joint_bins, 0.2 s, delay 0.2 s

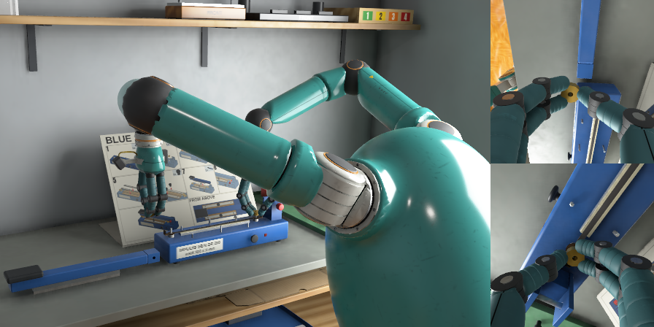R joints 130 54 -108 105 111 -67 52, 471 -101 86, 1 -1 -100, 96 29 0, 8, tips 0 -13 145, 12 11 146, -12 13 146. L joints 131 69 -106 94 -64 79 27, 521 223 156, -1 -1 -100, 95 -32 0, 8, tips 0 14 145, 12 -11 146, -12 -12 146. Torso joints 433. Base. Camera -426 1056 578, 61 -75 -24, -77 -64 2

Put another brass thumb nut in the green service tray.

135 135 133 130 135 118 125 0 128 128 128 128 128 128 128 128 128 128 128 128 128 128 128 128 0 128 128 128 128 128 128 128 128 128 128 128 128 128
